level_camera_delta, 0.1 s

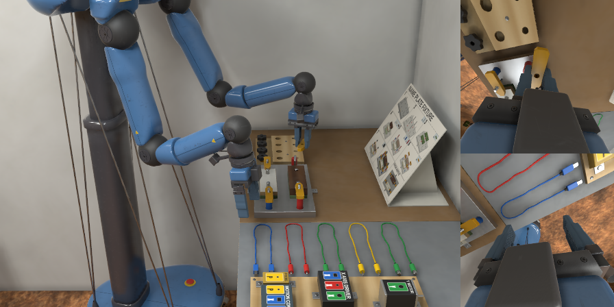R 25 826 1370, 12 99 -8, -31 -4 -95, 94. L 226 855 1821, 0 100 1, 91 1 -41, 23. Base. Camera 964, -1 44 90, 100 3 0

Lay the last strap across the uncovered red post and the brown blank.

R500500500 L479490467500472501488 B500500500
